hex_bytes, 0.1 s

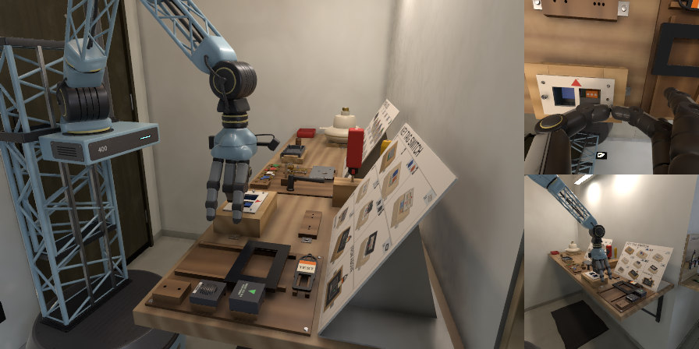R -63 302 759, 0 100 -1, -25 -1 -97, 1, tips 0 -15 158, 30 95 176, 0 10 160, -30 95 176. Base. Camera 384, 0 30 95, 100 1 0

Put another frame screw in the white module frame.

7FE7F4804800800800FF8800800800800800800800800800800800800800800800
